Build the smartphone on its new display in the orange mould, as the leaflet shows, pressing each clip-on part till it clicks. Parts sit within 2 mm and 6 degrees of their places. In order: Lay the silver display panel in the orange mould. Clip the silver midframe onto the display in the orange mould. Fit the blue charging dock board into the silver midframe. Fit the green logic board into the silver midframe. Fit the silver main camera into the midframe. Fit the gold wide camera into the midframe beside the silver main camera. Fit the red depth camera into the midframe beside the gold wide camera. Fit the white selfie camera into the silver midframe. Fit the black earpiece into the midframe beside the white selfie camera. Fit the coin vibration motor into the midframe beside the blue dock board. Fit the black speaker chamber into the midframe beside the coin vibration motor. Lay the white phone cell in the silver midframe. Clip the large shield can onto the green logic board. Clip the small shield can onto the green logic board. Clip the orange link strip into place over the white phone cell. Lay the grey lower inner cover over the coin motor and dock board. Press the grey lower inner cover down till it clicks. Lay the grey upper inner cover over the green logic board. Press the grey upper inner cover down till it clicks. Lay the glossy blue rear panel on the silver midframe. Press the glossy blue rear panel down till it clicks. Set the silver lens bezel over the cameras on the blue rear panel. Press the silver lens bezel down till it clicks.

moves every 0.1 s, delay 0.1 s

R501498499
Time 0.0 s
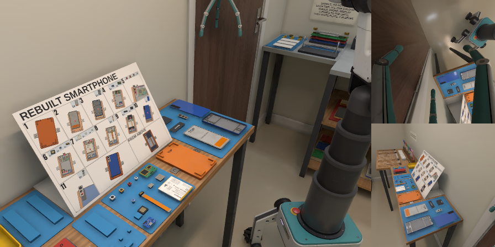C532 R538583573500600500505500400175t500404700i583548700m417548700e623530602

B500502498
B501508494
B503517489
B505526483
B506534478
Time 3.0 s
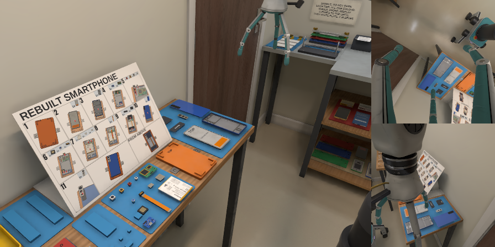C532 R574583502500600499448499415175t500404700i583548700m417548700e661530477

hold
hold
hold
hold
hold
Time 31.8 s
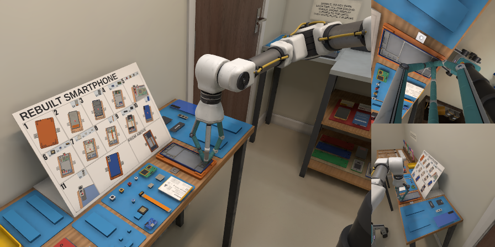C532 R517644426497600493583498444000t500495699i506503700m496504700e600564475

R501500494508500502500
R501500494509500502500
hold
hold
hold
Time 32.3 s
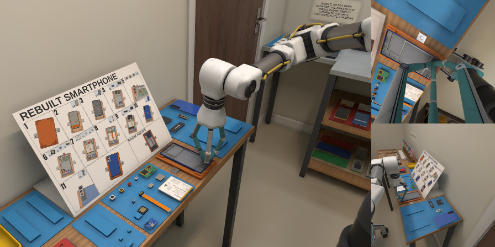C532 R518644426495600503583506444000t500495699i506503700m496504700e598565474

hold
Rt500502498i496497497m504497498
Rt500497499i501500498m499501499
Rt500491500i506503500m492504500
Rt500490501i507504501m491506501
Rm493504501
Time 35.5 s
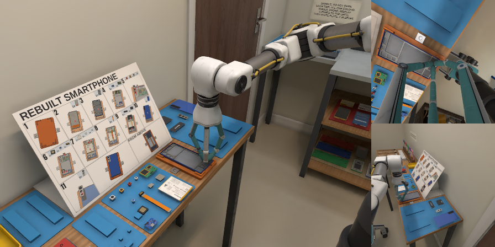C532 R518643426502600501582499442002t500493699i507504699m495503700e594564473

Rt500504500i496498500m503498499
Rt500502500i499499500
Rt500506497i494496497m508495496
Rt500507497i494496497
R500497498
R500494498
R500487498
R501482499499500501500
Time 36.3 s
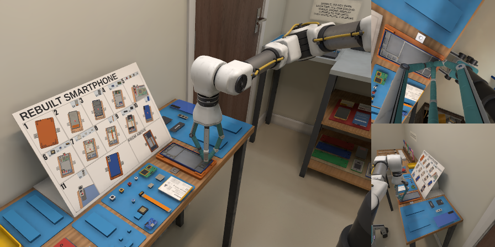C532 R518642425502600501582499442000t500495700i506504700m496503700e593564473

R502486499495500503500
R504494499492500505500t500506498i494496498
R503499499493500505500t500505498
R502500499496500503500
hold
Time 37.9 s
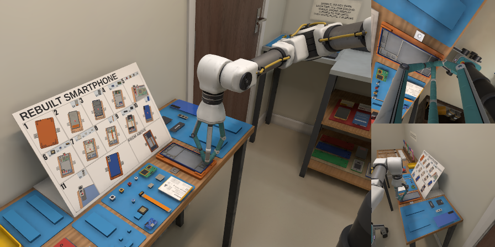C532 R518644425497600493582498443000t500495700i506503700m496503700e600565475

R499499502
hold
R502500500503500501500
R502500497506500501500e497498500
R501500495509500502500
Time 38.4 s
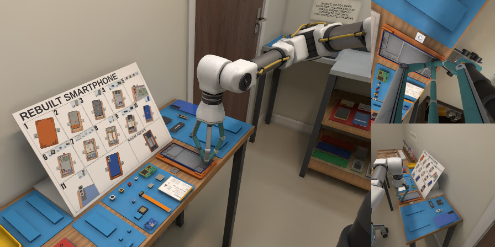C532 R518644426496600495582500442000t500495699i506503700m496504700e600565475

R500499494509500502500
hold
R501500497503500501500
hold
hold
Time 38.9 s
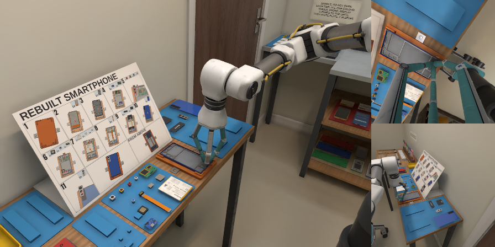C532 R518644425494600504582507443000t500495699i506503700m496504700e598565474

hold
Rt500503499i495497498m505498498
Rt500497499i500500499m499501499
Rt500490500i505503500m492505500
Rt500489500i507504500m491506500
hold
Rt500498500m494504501
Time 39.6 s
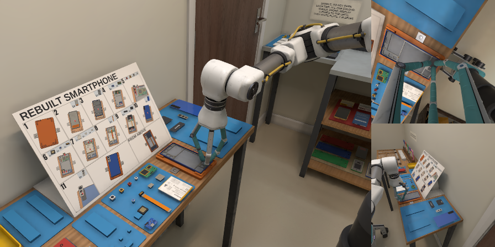C532 R518644425494600504582507443011t500486699i509505699m491506699e598565474

R501495498500500499500i502502500m495503501
R502488496t500501500i502502500
R504482493499500499500
R508481489498500498500m500500501
R508486490498500497500t500501500i500499500m502498500
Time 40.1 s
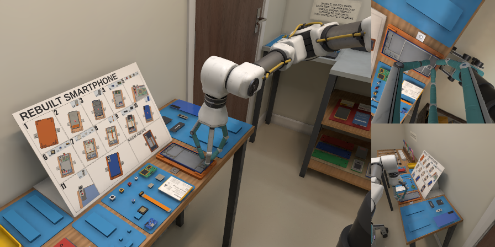C532 R519641424495600504582506443020t500484699i513508699m485509700e597564474

R506492493
hold
hold
hold
R493506506500500498500t500501501i499500501m501499500
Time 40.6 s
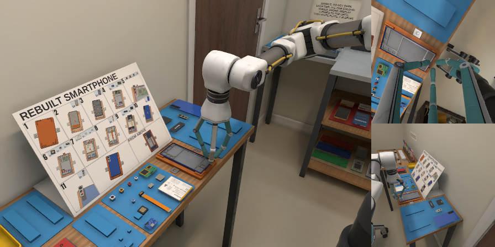C532 R521638422497600502582503443017t500485699i513507699m487507700e597563474

R487512511500500495500t500503499i495498498m506497498
R488514511t500501500i499500500m501500500
R494511505
R500506500
R501502499501500500500
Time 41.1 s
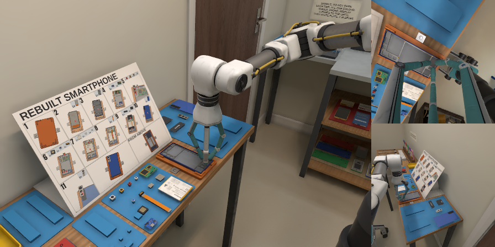C532 R518643425502600501582499443014t500486699i512507699m488507699e593564473

hold
hold
hold
Rt500502500i498499500m503498500
Rt500504500i496498500m504497500
Rt500504500m505497500
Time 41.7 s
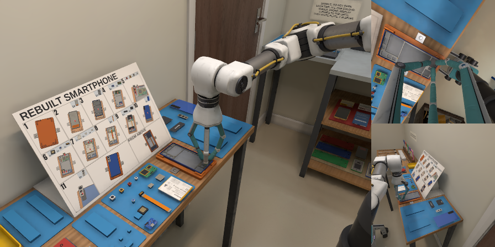C532 R518643426502600502582500443012t500487699i511506699m489506700e593564473

Rt500504500i496497500m505497500
Rt500504500i496497500m505498500
Rt500504500i496498500m505498500
Rt500505500i495498500m503498500
Rt500502500i497499499m503498499
Rt500505498i493496497m508495497
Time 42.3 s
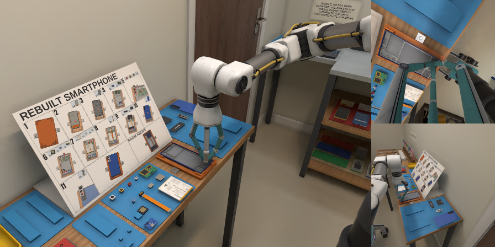C532 R518643426502600502582500443000t500494700i505503700m496503700e593564473

Rt500505498i493496497
Ri493496497
R500497498
R500494498t500505498
R500487498
R501482499499500501500
R502486500495500503500
R503494500491500505500
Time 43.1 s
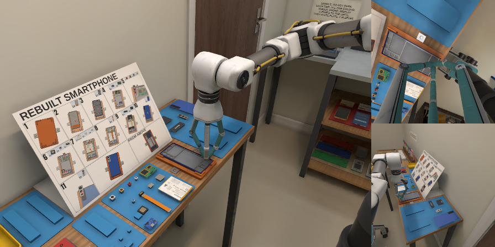C532 R518639425501600501582500443000t500494699i505503700m496503700e593563473

R503500499492500504500
R502500499495500503500
hold
hold
hold
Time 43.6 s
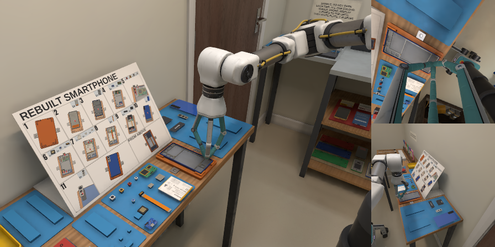C532 R518639425497600492582498443000t500494699i505503700m496503700e600562476

R500505498m508496497
R500511498
R500512498m507496497
R500508499
R500505499
R500504499
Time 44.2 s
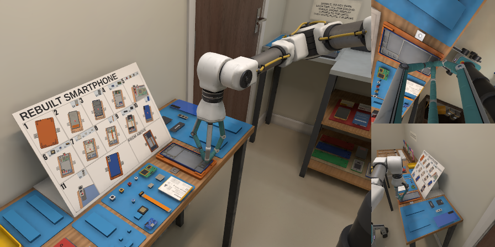C532 R518642425497600492582498443000t500494699i505503700m496503700e600564475

R499502500t500504498i494496497
hold
R499499501
R500499501501501500500
R501500500504501500500
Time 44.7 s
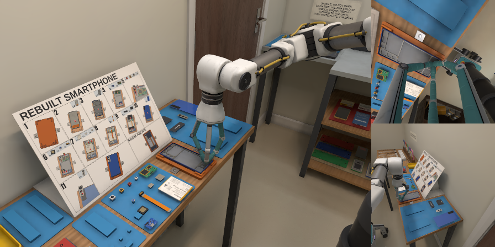C532 R518644425497600492582498443000t500494699i505502699m496503700e600564475

R502500497507500501500
R501500495509500502500
R501500495509500502500
hold
R500499497
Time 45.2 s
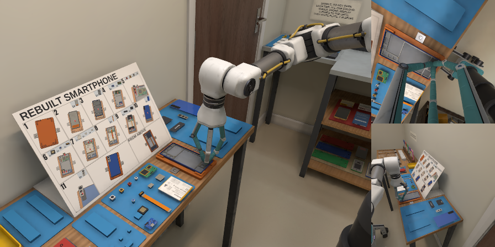C532 R518644425495600502582505443000t500494699i505502699m496503700e598565474

hold
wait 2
Rt500503499i495497498m505497497
Rt500498499i501500499m499501498
Rt500492500i507504500m493505499
Rt500491500i508505500m491506500
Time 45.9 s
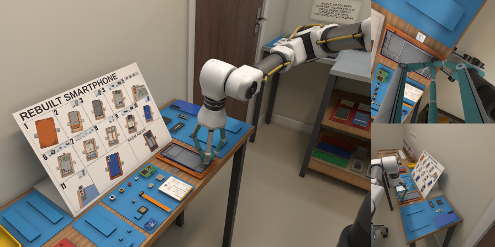C532 R518644425495600504582507443001t500492699i506503699m495503699e597566473

hold
hold
R501495498m498501501
R503488496
R505483493500500499500t500501500i499500500
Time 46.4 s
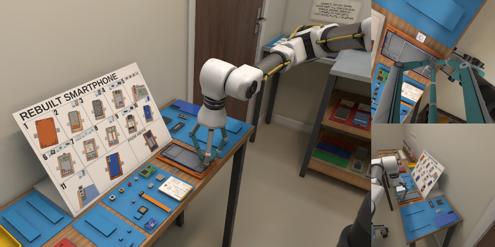C532 R518643425495600504582507443018t500484699i513507699m487508700e597566473

R508482489499500498500t500501501i499500500
R508487489498500497500m501500500
R505492492
hold
hold
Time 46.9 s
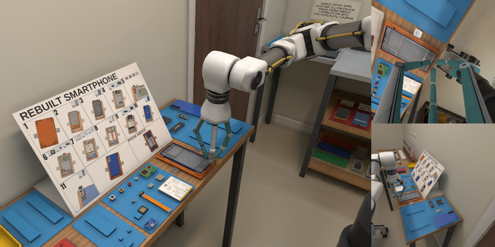C532 R521638422497600502582504443017t500485700i513507699m487508700e597564474

hold
R491497487t500501500m501499500
R481496474
R471495462
R466495455500500499500
R465495453
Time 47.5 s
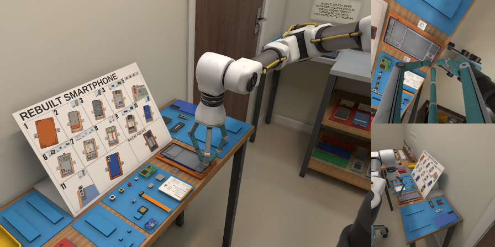C532 R515637415497600502582503443015t500486700i513507699m488507700e588565470

R464495452
R464496452499501500500
R464497452
R464499452
R465501452500500500500
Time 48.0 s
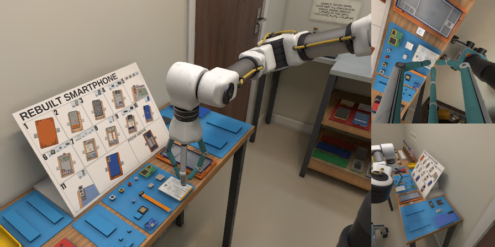C532 R499636394499600501581502442015t500486700i513507699m488507700e566568456

R466502454
R468503457499500500500
R473502464
R480502472
R489500484500500500500
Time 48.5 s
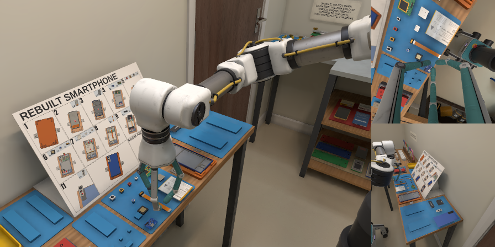C532 R484637374500600500581500442015t500486700i513507699m488507700e550568438

hold
R499499498
hold
hold
hold
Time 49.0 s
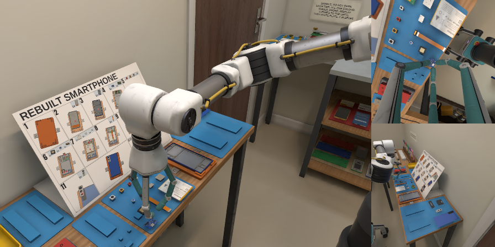C532 R481637370500600500581500442015t500486700i513507699m488507700e547568433

hold
R498511494
R495522489
R495524489
R497516493
R500507498
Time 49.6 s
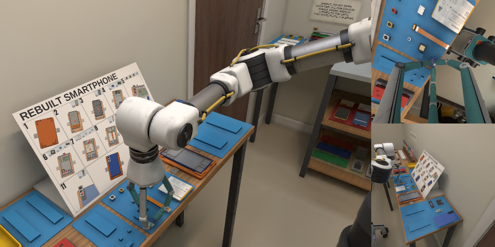C532 R480644367501600500581500442015t500486700i513507699m488507700e547570430

hold
R500500499
hold
hold
hold
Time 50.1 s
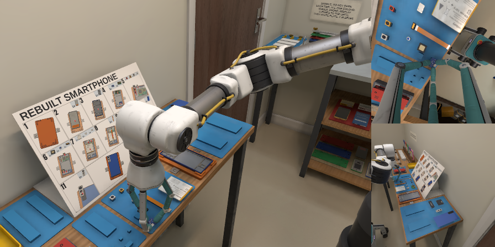C532 R480645367500600500581500442015t500486700i513507699m489507700e547571430

Rm499500500
hold
R500500499
hold
hold
hold
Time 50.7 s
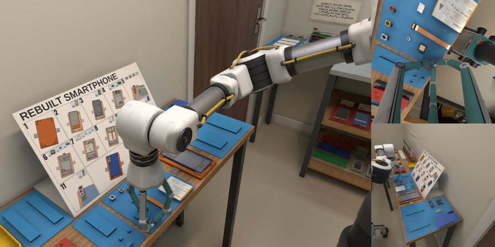C532 R480645367500600500581500442015t500486700i513507699m488507700e547571430

R501500498
R502500498
Rt500500499
R501500498m499500500
hold
hold
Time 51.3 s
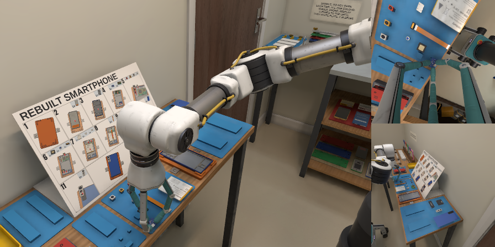C532 R480645367500600500581500442015t500486699i512507699m488507699e547571430

Rt500502500i496498499m505497499
Rt500504499i496498501m504498501
Rm504498501
Ri497498501m504499501
Ri496497500m504498500
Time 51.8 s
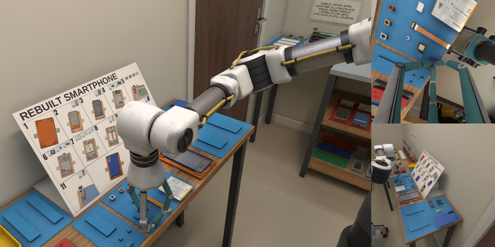C532 R480645367500600500581500442009t500489698i509505700m490505700e547571430

Ri495497500m506497500
Ri494496499m507496498
hold
hold
Ri499499498m501499498
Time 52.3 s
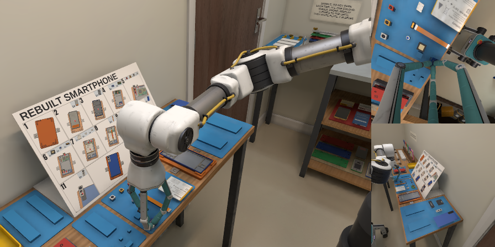C532 R480645367500600500581500442004t500489698i507504701m494504701e547571430

Rm500500498
hold
Ri497499498
Ri495499499m501499501
Ri494498499m503498501
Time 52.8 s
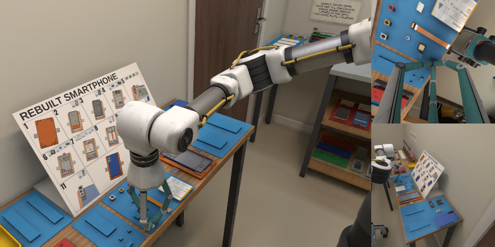C532 R480645367500600500581500442004t500490698i507504699m494504698e547571429

hold
R499500500
R498499501
R497498501i499500500m500499499
R497497502i501500500m501499499
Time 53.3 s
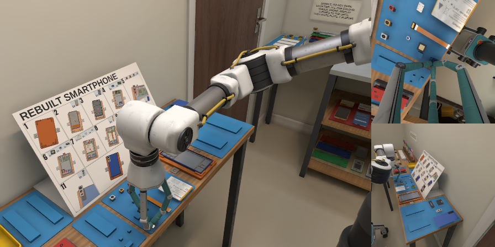C532 R480645367500600500581500442002t500490698i504503699m494503700e547571430

R497496501m501500499
R498495501
hold
R499498499
hold
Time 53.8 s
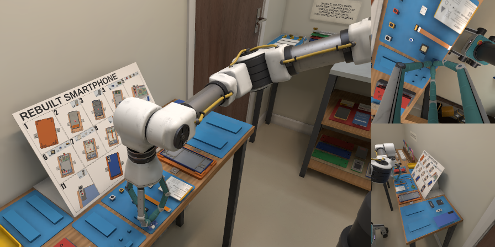C532 R479644368500600500581500442002t500490698i506503700m494503699e546570430

hold
hold
R501499499
hold
hold
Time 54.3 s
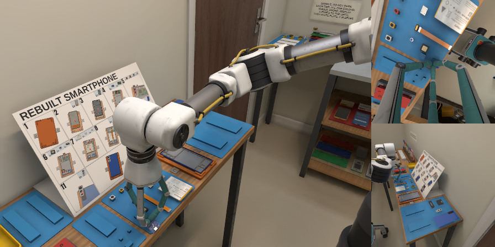C532 R478644368500600500581500442002t500490698i506503700m494503699e546570430

hold
hold
hold
R502499498497500505500t500494502i507505500m492505500
R503500498494499510500t500490502i511507500m489507500
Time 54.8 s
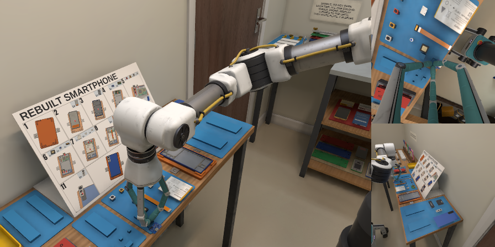C532 R478644368500600500581500442002t500490698i506503700m494503699e546570430

R505500499492499513500t500492501
R505499498491500514500
R505500497491500513500
R505500497492500513500
R504500498494500509500
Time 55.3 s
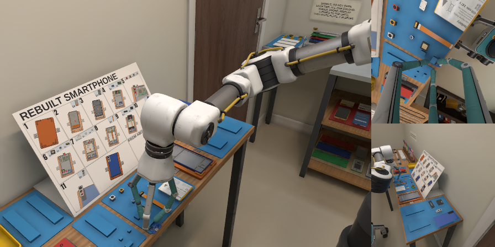C532 R479644367482598489581508442026t500481699i517510700m483510699e556576440

hold
hold
hold
hold
hold
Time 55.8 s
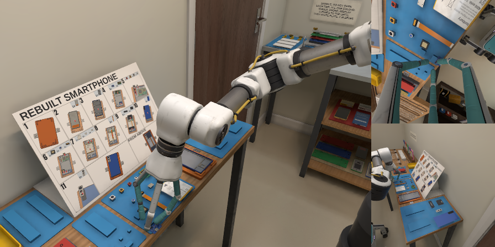C532 R479644366475595483580511441026t500481699i517510700m483510699e562579443

R500502499
R499505499501500500500
R499506498
R500504499
R501502500
R502501501
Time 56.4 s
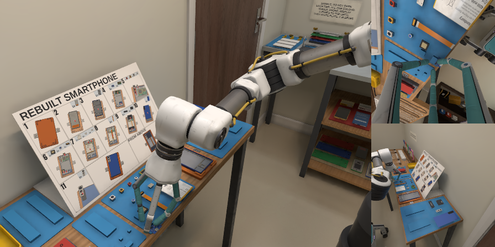C532 R479645366475595484580511441026t500481699i517510700m483510699e561579443

R503500502
R503500502
hold
Ri502501501
hold
